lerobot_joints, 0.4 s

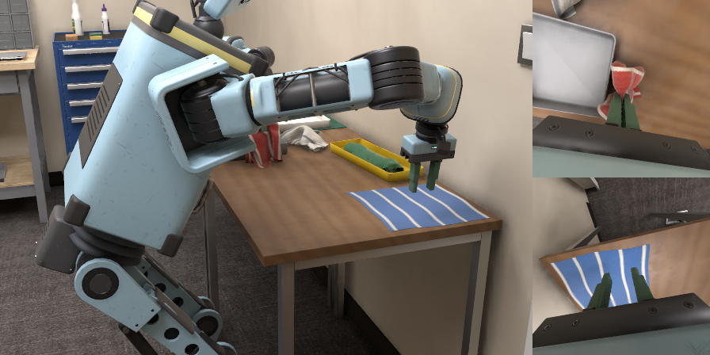R joints 136 35 -120 89 -69 65 -44, 565 -195 882, 0 14 -99, -100 0 0, 35. L joints 137 87 -111 128 -91 85 43, 369 399 889, 1 -3 -100, 4 -100 3, 3. Torso joints 381. Base. Camera -175 -1351 1381, 28 90 -34, 95 -31 -1
{"right_j1.pos": 136.1, "right_j2.pos": 35.1, "right_j3.pos": -120.2, "right_j4.pos": 89.3, "right_j5.pos": -68.7, "right_j6.pos": 64.9, "right_j7.pos": -44.4, "right_grip.pos": 32, "left_j1.pos": 136.8, "left_j2.pos": 87.1, "left_j3.pos": -111.4, "left_j4.pos": 127.9, "left_j5.pos": -90.5, "left_j6.pos": 85.1, "left_j7.pos": 43.2, "left_grip.pos": 3, "t1.pos": 381.2, "forward.pos": 0.0, "left.pos": 0.0, "turn_left.pos": 0.0}

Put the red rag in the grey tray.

{"right_j1.pos": 136.1, "right_j2.pos": 35.1, "right_j3.pos": -120.2, "right_j4.pos": 89.3, "right_j5.pos": -68.7, "right_j6.pos": 64.9, "right_j7.pos": -44.4, "right_grip.pos": 32, "left_j1.pos": 134.3, "left_j2.pos": 93.0, "left_j3.pos": -111.2, "left_j4.pos": 121.0, "left_j5.pos": -88.3, "left_j6.pos": 81.5, "left_j7.pos": 30.6, "left_grip.pos": 1, "t1.pos": 381.2, "forward.pos": -0.1, "left.pos": 0.0, "turn_left.pos": 0.0}
